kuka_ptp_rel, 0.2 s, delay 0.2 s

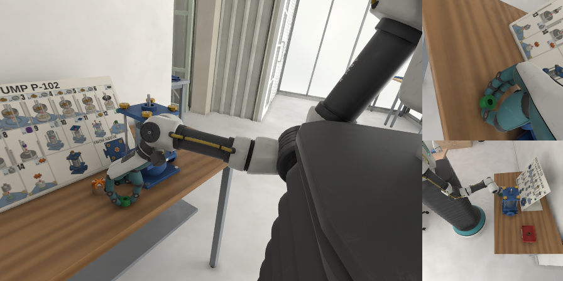R joints 11 6 83 22 -61 -28, 500 -227 20, 0 0 -100, 92 40 0, 18, tips 15 29 124, 24 63 125, 6 61 125, -9 40 61, -20 39 55. Torso joints 426. Base. Camera 211 210 435, 16 -90 -42, -97 -22 10

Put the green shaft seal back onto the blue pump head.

PTP_REL {A1 -0.04, A2 0.22, A3 6.59, A4 -2.19, A5 -5.49, A6 5.02}
GRIP(3.1)
SET_ring({ring_x 0.4, ring_y 0.8, ring_z -1.2})
SET_little({little_x -0.5, little_y 1.0, little_z -1.2})
